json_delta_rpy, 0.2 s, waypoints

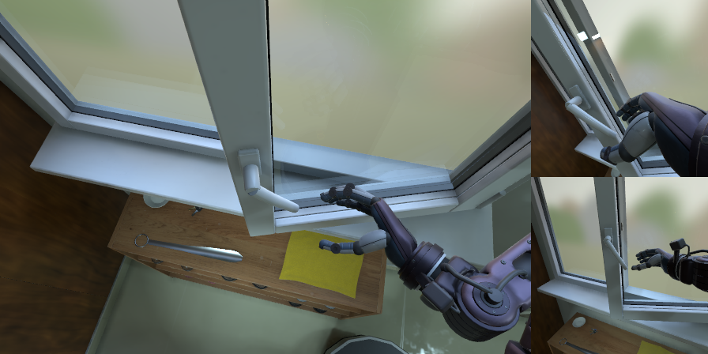R 434 -336 1560, 94 9 -33, 14 -98 13, 54, tips 13 6 104, 18 72 105, 3 74 105, -10 75 102, -23 74 91. Camera 471 -182 2023, 13 -39 -91, -97 -23 -4

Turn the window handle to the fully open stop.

{"arm": {"position": {"x": 19.8, "y": -10.5, "z": 3.8}, "rotation": {"roll": 0.4, "pitch": 0.5, "yaw": 0.6}, "grip": 0.56, "thumb": {"thumb_x": 0.0, "thumb_y": 4.9, "thumb_z": 0.0}, "index": {"index_x": 0.0, "index_y": -5.4, "index_z": 0.0}, "middle": {"middle_x": 0.0, "middle_y": -4.9, "middle_z": 0.0}, "ring": {"ring_x": 0.0, "ring_y": -5.0, "ring_z": 0.0}, "little": {"little_x": 0.0, "little_y": -5.9, "little_z": 0.0}}}
